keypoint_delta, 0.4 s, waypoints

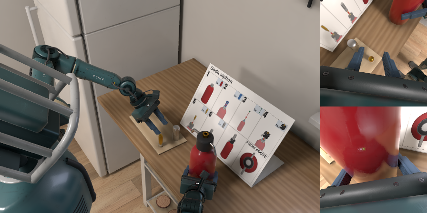R 146 1010 756, 26 32 91, 96 -1 -27, 91. L -3 948 927, 58 78 -24, -51 11 -86, 44. Base. Camera 1075, 0 67 74, 100 0 0

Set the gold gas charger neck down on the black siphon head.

R500502499511497498489498505 L488522512517485495499499505 B500500500
